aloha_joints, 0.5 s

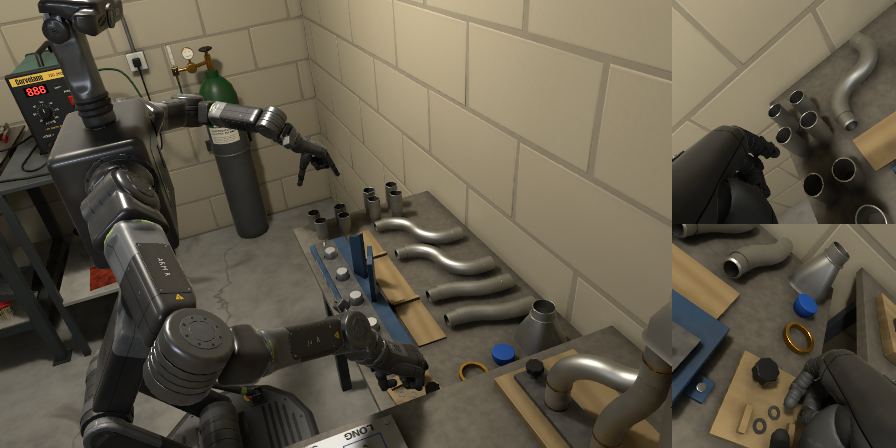R joints 34 73 -69 99 34 -33 56, 413 -414 43, -3 0 -100, 100 -4 -3, 10, tips 17 29 107, 18 65 108, 7 43 75, -10 40 66, -21 39 60. L joints 54 64 -67 115 42 -65 57, 461 280 183, -1 1 -100, -100 -1 1, 72, tips 15 12 123, 16 -106 124, 6 -44 74, -10 -40 66, -21 -39 60. Torso joints 368. Base. Camera 181 -1060 876, 19 82 -53, 94 -31 -13
[0.940, 1.111, -1.172, 2.015, 0.727, -1.138, 0.991, 0.75, 0.015, 0.012, 0.123, 0.016, -0.106, 0.124, 0.006, -0.044, 0.074, -0.010, -0.040, 0.066, -0.021, -0.039, 0.060, 0.593, 1.282, -1.210, 1.732, 0.598, -0.578, 0.969, 0.11, 0.017, 0.029, 0.107, 0.018, 0.065, 0.108, 0.007, 0.043, 0.075, -0.010, 0.040, 0.066, -0.021, 0.039, 0.060, 0.368, 0.000, 0.000, 0.000]

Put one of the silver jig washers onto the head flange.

[0.940, 1.111, -1.172, 2.015, 0.727, -1.138, 0.991, 0.75, 0.015, 0.013, 0.124, 0.015, -0.106, 0.124, 0.006, -0.044, 0.074, -0.010, -0.041, 0.066, -0.021, -0.039, 0.060, 0.505, 1.234, -1.155, 1.737, 0.395, -0.660, 1.227, 0.08, 0.018, 0.030, 0.106, 0.018, 0.064, 0.108, 0.007, 0.043, 0.074, -0.009, 0.040, 0.066, -0.022, 0.040, 0.059, 0.368, 0.000, 0.000, 0.000]
